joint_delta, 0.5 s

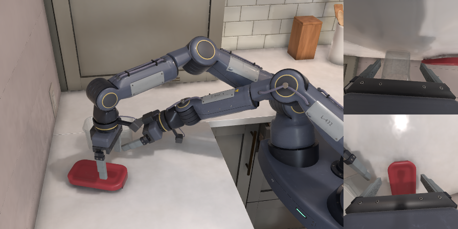R joints 8 58 29 45 -44 85 47, 650 -230 75, 0 0 -100, 55 84 0, 110. L joints -72 89 -40 54 -43 14 85, 559 -367 44, 80 -38 -47, 43 90 0, 110. Torso joints 536. Camera 777 564 754, -31 -78 -55, -93 37 0

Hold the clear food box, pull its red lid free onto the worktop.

R535380509557535557469500 L358459388724521388587500
